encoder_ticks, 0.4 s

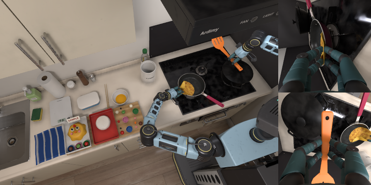R joints 133 44 -121 89 116 -84 -70, 529 -235 1150, 15 5 -99, -30 96 0, 15, tips 19 -13 130, 19 18 131, -19 15 131, -19 -14 130. L joints 76 60 -101 97 -28 32 92, 511 117 942, 23 -85 -47, -13 45 -88, 0, tips 19 4 132, 19 -9 133, -19 -8 132, -19 6 131. Torso joints 720. Base. Camera 46 521 2061, 44 -9 -89, -29 -95 -5
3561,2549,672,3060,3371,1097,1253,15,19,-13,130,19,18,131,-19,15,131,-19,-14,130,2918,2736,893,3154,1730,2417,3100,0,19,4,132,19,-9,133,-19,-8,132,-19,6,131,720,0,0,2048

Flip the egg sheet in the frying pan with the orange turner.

3561,2549,672,3061,3371,1097,1253,0,19,14,115,19,-24,103,-18,-28,98,-19,26,101,2919,2733,892,3154,1729,2414,3103,0,19,-10,125,19,12,122,-19,12,122,-19,-12,122,720,0,0,2048
